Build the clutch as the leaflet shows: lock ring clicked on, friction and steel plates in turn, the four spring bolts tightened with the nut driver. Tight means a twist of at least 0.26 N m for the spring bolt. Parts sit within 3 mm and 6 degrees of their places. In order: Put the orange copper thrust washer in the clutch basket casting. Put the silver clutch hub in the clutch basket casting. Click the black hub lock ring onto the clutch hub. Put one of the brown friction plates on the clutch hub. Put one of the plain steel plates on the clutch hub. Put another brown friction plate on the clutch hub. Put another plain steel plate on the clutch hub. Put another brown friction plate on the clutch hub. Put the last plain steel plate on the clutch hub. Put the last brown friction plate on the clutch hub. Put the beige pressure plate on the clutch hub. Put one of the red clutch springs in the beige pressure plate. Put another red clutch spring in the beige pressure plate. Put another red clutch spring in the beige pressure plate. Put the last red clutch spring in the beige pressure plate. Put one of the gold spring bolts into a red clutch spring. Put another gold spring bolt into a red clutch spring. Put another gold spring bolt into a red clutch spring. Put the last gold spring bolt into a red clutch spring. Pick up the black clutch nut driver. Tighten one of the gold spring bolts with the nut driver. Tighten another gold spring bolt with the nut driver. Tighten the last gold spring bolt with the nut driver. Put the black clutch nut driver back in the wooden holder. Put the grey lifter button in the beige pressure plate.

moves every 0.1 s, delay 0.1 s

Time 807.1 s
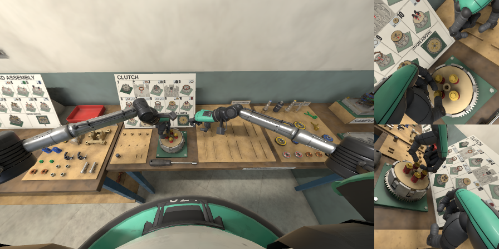C551 R512629350483598508411481541015t517526606i517568608m506544574r490540566l479539560e601569280 L473627338504596471476473407006t518469607i518440608m507455565r490458558l478459552e397562278 E497551

Li499493500m500501505r500502503
L500500500t499502499i498493500m500501507r500501506l501501505
Lt499500500i498495500
Li499499500m499500504r500500504l500500503
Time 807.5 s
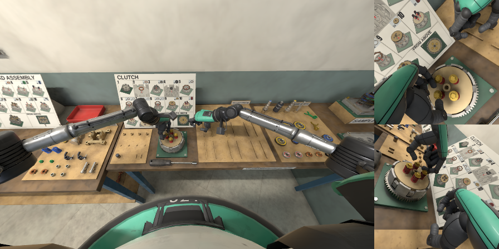C551 R512629350483598508411481541015t517526606i517568608m506544574r490540566l479539560e601569280 L473627338504596472476473407015t518474606i518433607m507456569r490460560l478460554e397562278 E497551

Li500501500m499500503l500500502
Lr500500502l500501502
Lm500500501r500500502l501501502
Ll500500501
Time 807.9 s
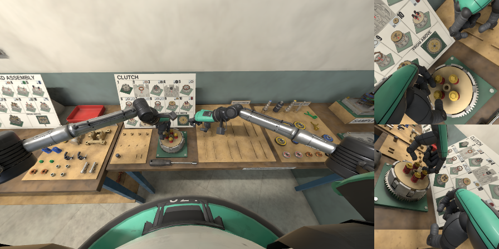C551 R512629350483598508411481541015t517526606i517568608m506544574r490540566l479539560e601569280 L473627338504596472476473407014t517474607i517432608m506457574r490460565l479461559e397562278 E497551

L500498498t500503500i500497500l500500501
L500489488t499505500i499496500
L500481475
L500485461
L500495452t500501500i500499500
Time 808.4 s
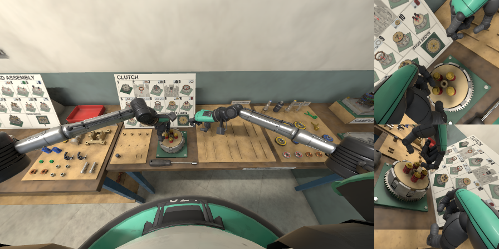C551 R512629350483598508411481541015t517526606i517568608m506544574r490540566l479539560e601569280 L473622331504596472476474406021t516478607i517428608m506457574r490460566l478461559e392560274 E497551

L499502456503497502500
L500504467508493503500
L500505476511490503500
L501504481512489504500
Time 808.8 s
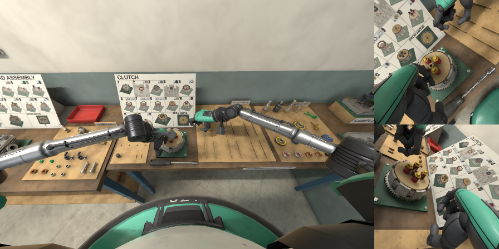C551 R512629350483598508411481541015t517526606i517568608m506544574r490540566l479539560e601569280 L473623316504598478482479404021t516479607i517427608m506457574r490460566l478461560e388561268 E497551

L501505483513489504500e504511495
L501504484513489504500
L500502490508493502500
hold
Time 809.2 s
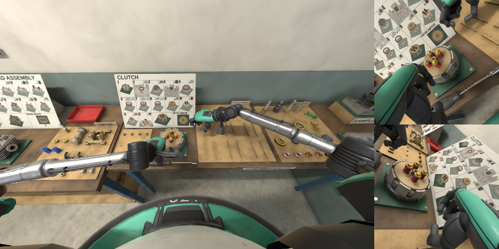C551 R512629350483598508411481541015t517526606i517568608m506544574r490540566l479539560e601569280 L473625310501600497499497400021t516479607i517427608m506457574r490460566l478461560e389566265 E497551

hold
hold
hold
hold
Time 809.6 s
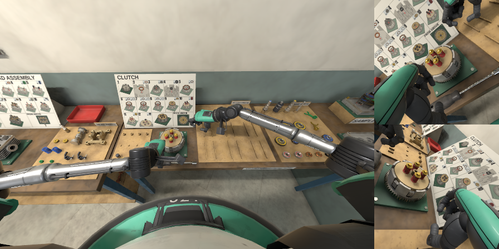C551 R512629350483598508411481541015t517526606i517568608m506544574r490540566l479539560e601569280 L473625309500600500501500400021t516479607i517427608m506457574r490460566l478461560e389567264 E497551

Rt501498504i499504506m500500505r500500501
Rt501488514i499515515m499505523r500497512l500499504
Rt500474517i501529516m498528544r498511540l501500525
Rt500468513i503532509m498552544r497545554l497524546
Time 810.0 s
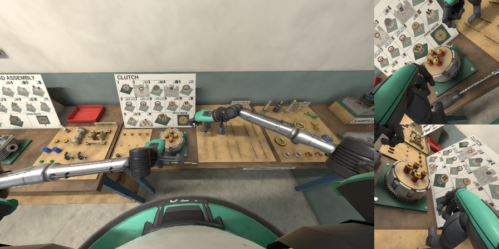C551 R512629350483598508411481541026t518520616i516578619m506544588r491538573l479538562e601569280 L473625309500600499501499400021t516479607i517427608m506457574r490460566l478461560e389567265 E497551

Rt499473504i502521502m499552528r497562543l491558540
Rt498485499i504507499m500538508r499552517l492563518
Ri503502499m500518500r500527501l496540499
Rt498498499r500513498l500517494
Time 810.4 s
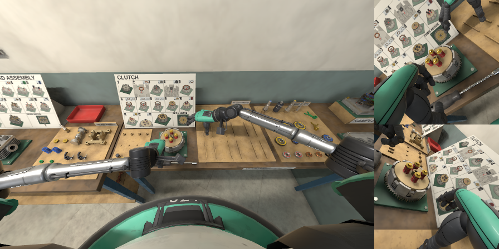C551 R512629350483598508411481541096t517489623i520604625m504601626r487597623l471594607e601569280 L473625309500600499501499400021t516479607i517427608m506457574r490460566l478461560e389567265 E497551

Rl500506497
Ri500501500r500504499 Lt501502504i500497506m500500505
Rm500501500l500502499 Lt501510513i501486515m499495523
Lt502522517i503475516m499472544
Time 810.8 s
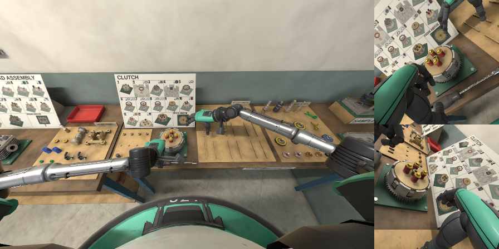C551 R512629350483598508411481541096t515488623i521606624m504606625r487607622l471604603e601569280 L473625309500600499501499400024t517480609i516425611m506457577r490460566l478461560e389567265 E497551

Lt498529512i505473510m500448544
Lt499523504i505485503m501444527
Lt498512500i505492500m501465508
Lt499505499m501482500
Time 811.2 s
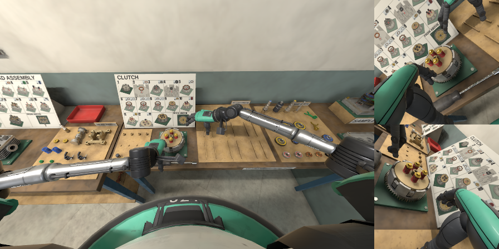C551 R512629350483598508411481541096t515488623i521606624m504606625r487607622l472604602e601569280 L473625309500600499501499400093t516509624i521397625m506404625r490460566l478461560e389567265 E497551

hold
hold
Li500499500m500499500
hold
hold
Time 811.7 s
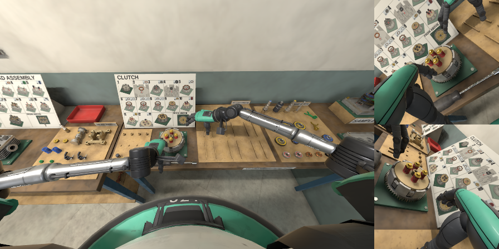C551 R512629350483598508411481541096t515488623i521606624m504606625r487607622l472604602e601569280 L473625309500600499501499400096t515512623i524394624m506394625r490460566l478461560e389567265 E497551

hold
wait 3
L500501500t500496501i500504501m500505500
L500502500t500490501i500510501m500511500
L500503499t500489501i500512501m500513500
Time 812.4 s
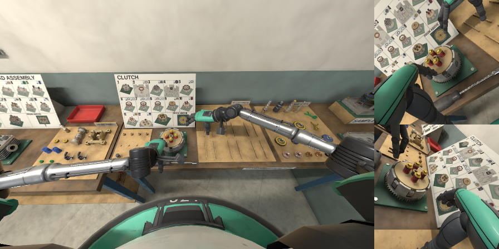C551 R512629350483598508411481541096t515488623i521606624m504606625r487607622l472604602e601569280 L473625309500600499501499400096t515510624i524397625m506396625r490460566l478461560e389567265 E497551

L500503500501499500500t500487500i500512500m500513500
L500503500t500488500i500511500m500512500
L500502500t500487500i500511500m500512500
L500502500t500486500i500512500m500512500
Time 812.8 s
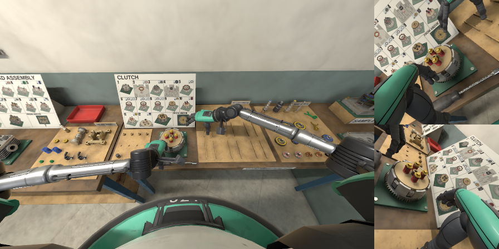C551 R512629350483598508411481541096t515488623i521606624m504606625r487607622l472604602e601569280 L473627309500600500501500400067t515494624i524412625m506413625r490460566l478461560e390567264 E497551

L500503500t500488500i500511500m500512500
L500503500t500490500i500511500m500510500
L500503499t500496500i500503500m500502500r500500499
L500502499t500501500i500502500m500501500r501500500
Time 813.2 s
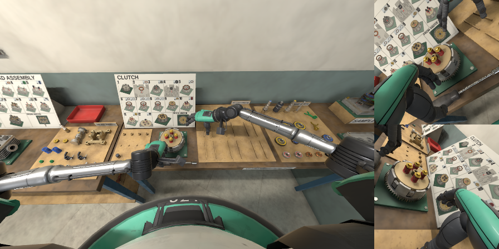C551 R512629350483598508411481541096t515488623i521606624m504606625r487607622l472604602e601569280 L473628309500600500501500400038t515480624i524426626m506427625r490460566l478461560e390568264 E497551

L500502500t500498500i500502500m500501500r501500500
L500503500t500493499i499506499m500505499r500500499l501500499
L500503500501500500500t500498500i500502500m500502500r499500500l501500500
L500502500t500495499i500503499m500503499
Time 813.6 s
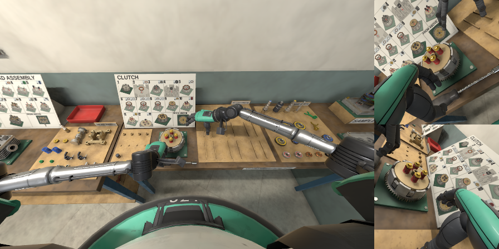C551 R512629350483598508411481541096t515488623i521606624m504606625r487607622l472604602e601569280 L473629309500600500501500400033t515477624i523430625m506429625r490460565l479461559e390568264 E497551

L500504500t500502500i500498500m500499500r500500501
L500513503
L500522506500499500500m500498501
L500523505m500499501
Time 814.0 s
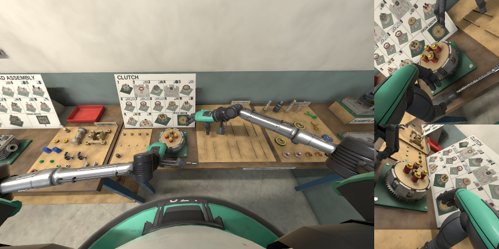C551 R512629350483598508411481541096t515488623i521606624m504606625r487607622l472604602e601569280 L473635310500600501502501400034t515478624i523428625m506428625r490460566l479461560e391570264 E497551

L500519503
L500515501
L500513500e502502502
L500512500
